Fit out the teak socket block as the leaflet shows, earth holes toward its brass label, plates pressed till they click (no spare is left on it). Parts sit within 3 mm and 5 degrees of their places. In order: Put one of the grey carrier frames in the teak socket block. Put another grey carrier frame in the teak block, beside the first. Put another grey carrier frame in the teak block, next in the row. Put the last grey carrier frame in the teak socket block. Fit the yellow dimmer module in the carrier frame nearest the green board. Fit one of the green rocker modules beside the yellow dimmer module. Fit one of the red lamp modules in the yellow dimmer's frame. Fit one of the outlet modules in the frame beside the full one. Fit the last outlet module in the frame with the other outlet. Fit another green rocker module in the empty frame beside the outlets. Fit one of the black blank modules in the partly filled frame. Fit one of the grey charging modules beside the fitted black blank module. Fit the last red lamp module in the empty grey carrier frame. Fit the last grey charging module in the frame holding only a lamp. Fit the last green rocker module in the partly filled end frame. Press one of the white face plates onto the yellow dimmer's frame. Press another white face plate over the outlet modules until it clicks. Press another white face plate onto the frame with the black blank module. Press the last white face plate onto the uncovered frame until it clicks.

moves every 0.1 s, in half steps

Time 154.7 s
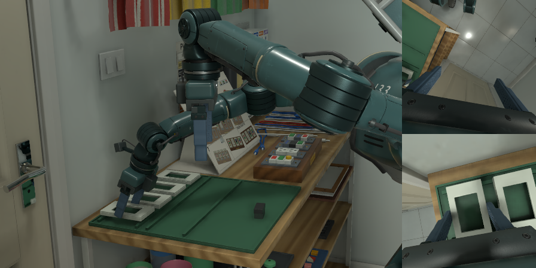C515 R446638586464592517541499591071e534571604 L497573492499600501491501400110e541539434

R505428504
R521428518
R551452538
R576474556e540450607
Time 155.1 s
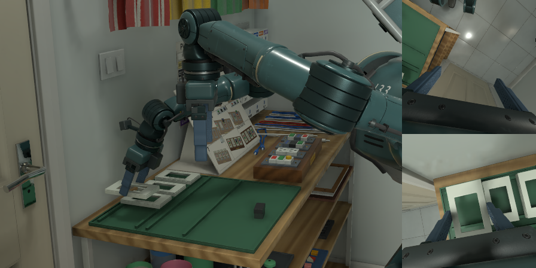C515 R452624590463591517541499591071e537561616 L497574492499600501491501400110e541539434

R591490565498498499500
R600498569
R604504572
R601502572
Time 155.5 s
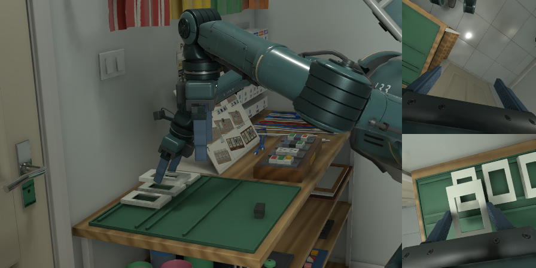C515 R470623603462591516540500592071e551554640 L497573492499600501491501400110e541539434

R601502572500498497500
R602502571e593498579
R601502572e602504573
R601500572e610516567
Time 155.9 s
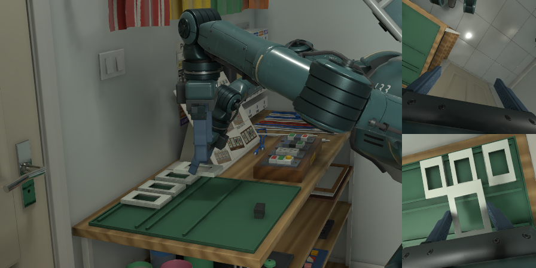C515 R495623620462591516539500592071e572554657 L497573492499600501491501400110e541539434

R601502572500498500500e622520558
R601502572
R601500572
R601500572
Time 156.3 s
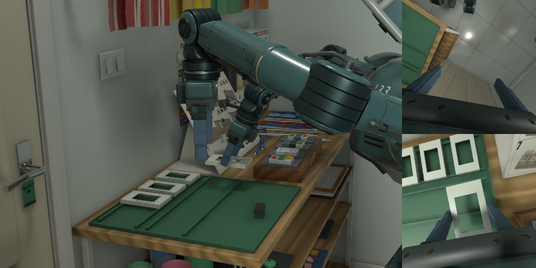C515 R514623634461591515538501592071e600561668 L497573492499600501491501400110e541539434

R600502574500498500500
R600500574
R598500573
R596500571501498498500
